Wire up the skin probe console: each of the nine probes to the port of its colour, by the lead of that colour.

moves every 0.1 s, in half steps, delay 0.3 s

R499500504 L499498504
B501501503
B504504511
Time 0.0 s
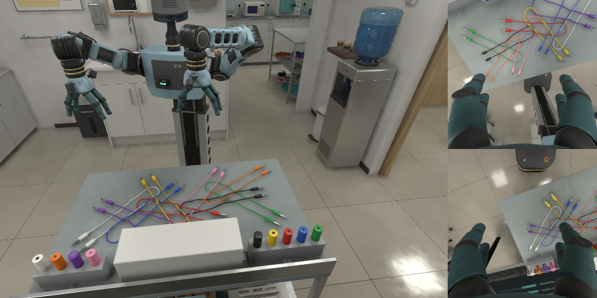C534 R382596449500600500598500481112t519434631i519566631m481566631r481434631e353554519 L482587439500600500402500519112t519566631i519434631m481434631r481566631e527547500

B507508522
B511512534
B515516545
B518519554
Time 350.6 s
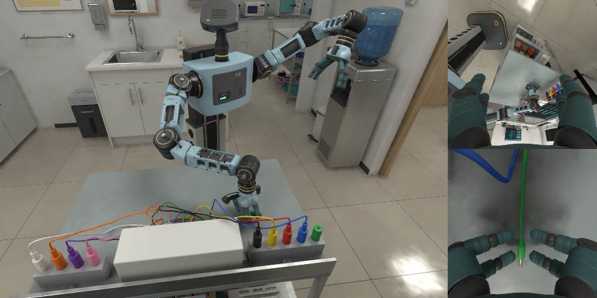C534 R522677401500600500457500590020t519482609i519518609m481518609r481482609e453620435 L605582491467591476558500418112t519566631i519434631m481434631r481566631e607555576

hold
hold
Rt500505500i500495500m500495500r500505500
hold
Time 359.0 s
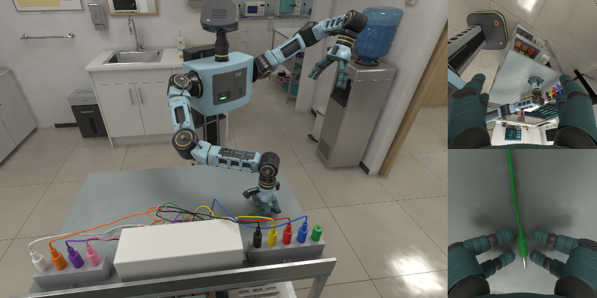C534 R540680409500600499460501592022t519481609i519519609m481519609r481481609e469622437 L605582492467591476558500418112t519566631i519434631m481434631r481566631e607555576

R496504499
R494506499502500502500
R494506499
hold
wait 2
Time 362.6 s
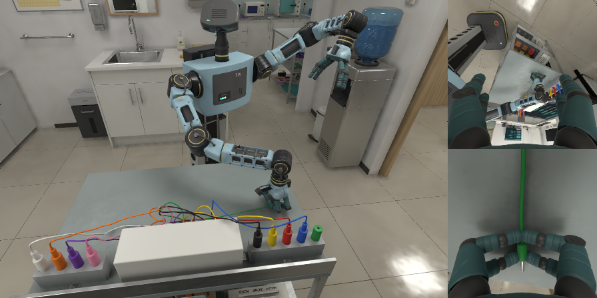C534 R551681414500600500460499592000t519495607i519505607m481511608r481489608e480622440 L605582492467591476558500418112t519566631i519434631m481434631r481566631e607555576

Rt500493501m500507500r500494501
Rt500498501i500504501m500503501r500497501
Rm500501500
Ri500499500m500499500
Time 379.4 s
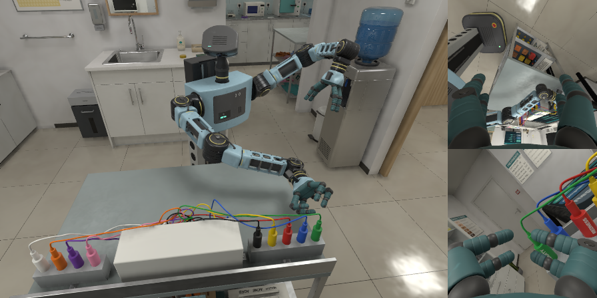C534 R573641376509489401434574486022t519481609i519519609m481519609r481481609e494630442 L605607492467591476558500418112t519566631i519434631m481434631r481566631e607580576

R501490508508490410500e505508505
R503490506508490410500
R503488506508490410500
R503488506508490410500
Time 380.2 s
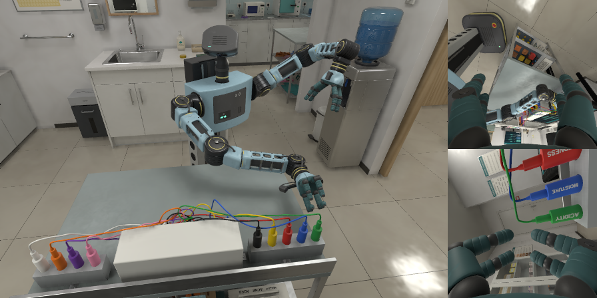C534 R575638378509489401534594493022t519481609i519519609m481519609r481481609e494635444 L605607492467591476558500418112t519566631i519434631m481434631r481566631e607580576

R503486506508490410500
R503484506508490408500
R503484506508490408500
R503484506508490410500
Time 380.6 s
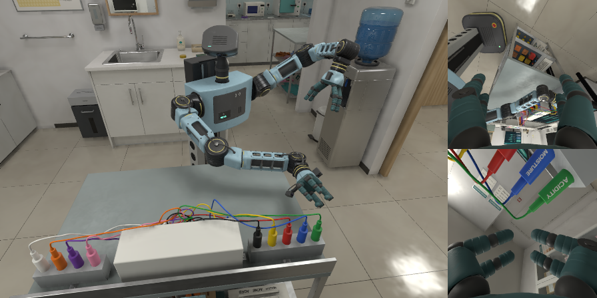C534 R576636379509489401577564500022t519481609i519519609m481519609r481481609e495637445 L605607492467591476558500418112t519566631i519434631m481434631r481566631e607580576

R503484506508490410500
R503482506508490410500
R503482508510490410500e509502507
R503480508508490410500e509500507
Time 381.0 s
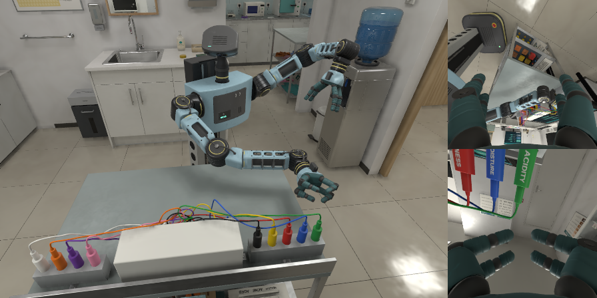C534 R577633380509489401599515507022t519481609i519519609m481519609r481481609e496639447 L605607492467591476558500418112t519566631i519434631m481434631r481566631e607580576

R503478506508490410500
R503478506508490410500
R501478508508490410500
R501478508508490408500
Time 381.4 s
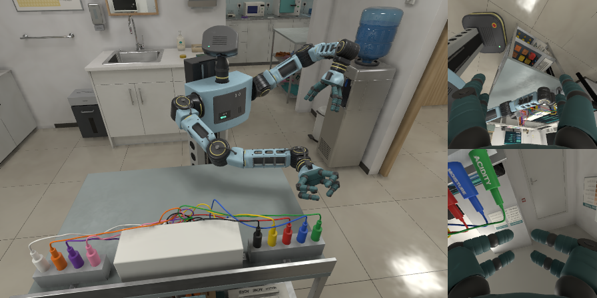C534 R578630381509489401592463512022t519481609i519519609m481519609r481481609e497640448 L605607492467591476558500418112t519566631i519434631m481434631r481566631e607580576

R501476508508490408500
R501476508508490410500
R499474510508490410500
R498472512508490410500
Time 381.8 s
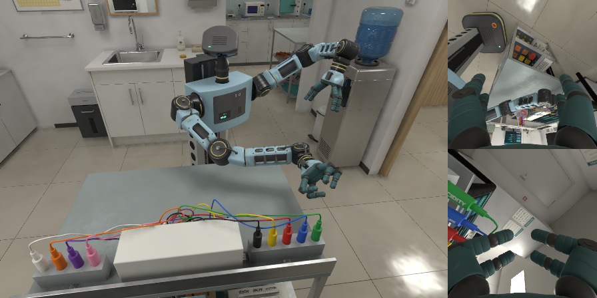C534 R579626382509489401554417514022t519481609i519519609m481519609r481481609e499641450 L605607492467591476558500418112t519566631i519434631m481434631r481566631e607580576

R498470512508490410500
R498470514508490410500
R494468517508490410500e507502507
R493466519508490408500e505500505
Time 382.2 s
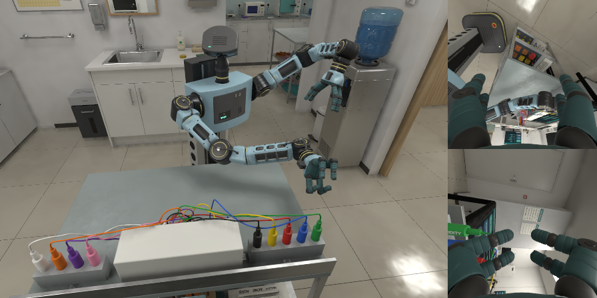C534 R580623383509489401510401512022t519481609i519519609m481519609r481481609e500642452 L605607492467591476558500418112t519566631i519434631m481434631r481566631e607580576

R489460522508490408500
R487458524508490410500
R482456531508492410500
R477452538508492410500
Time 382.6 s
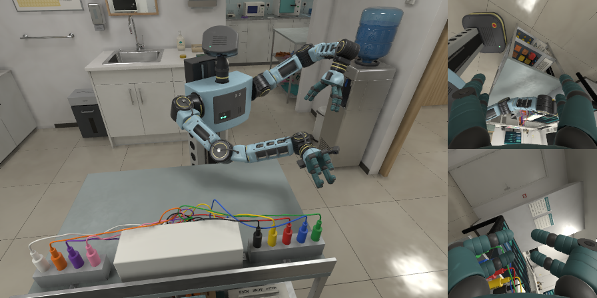C534 R579617386510489401458409506022t519481609i519519609m481519609r481481609e501643453 L605607492467591476558500418112t519566631i519434631m481434631r481566631e607580576

R468446545508492410500
R458440550508490412500
R451434555507492416500
R456434548507494432500
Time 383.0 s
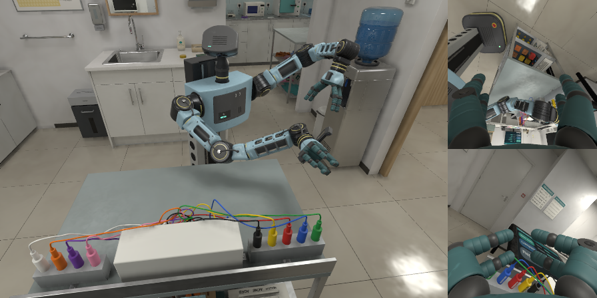C534 R577609391509489401414449497022t519481609i519519609m481519609r481481609e501645455 L605607492467591476558500418112t519566631i519434631m481434631r481566631e607580576

R470438532504496455500e510490503
R484452516501498478500
hold
R496486501500502498500
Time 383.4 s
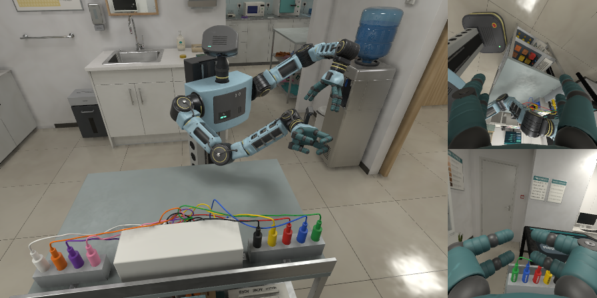C534 R570600399510489401401489491022t519481609i519519609m481519609r481481609e501648457 L605607492467591476558500418112t519566631i519434631m481434631r481566631e607580576

hold
R496498501
hold
hold
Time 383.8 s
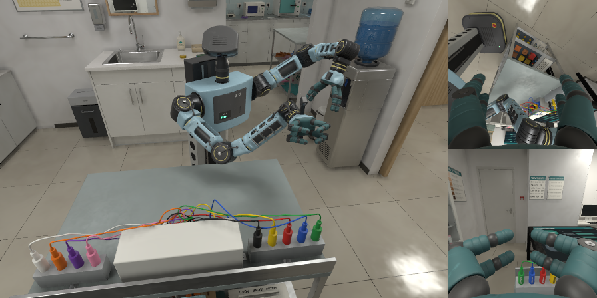C534 R569594401509489401400499491022t519481609i519519609m481519609r481481609e503646457 L605607492467591477558500418112t519566631i519434631m481434631r481566631e607580576

hold
hold
hold
hold
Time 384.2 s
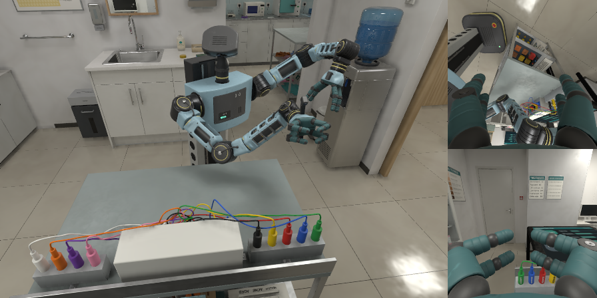C534 R569594401509489401400499491022t519481609i519519609m481519609r481481609e503646457 L605607492467591476558500418112t519566631i519434631m481434631r481566631e607580576

hold
hold
hold
hold
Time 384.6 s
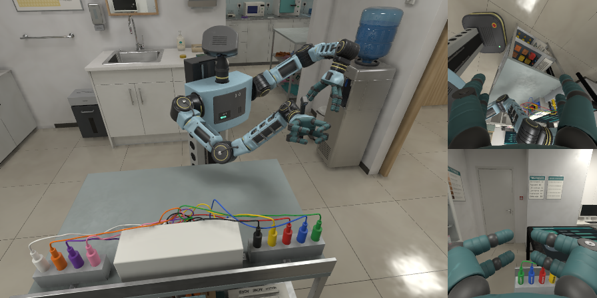C534 R569594401509489401400499491022t519481609i519519609m481519609r481481609e503646457 L605607492467591476558500418112t519566631i519434631m481434631r481566631e607580576

done
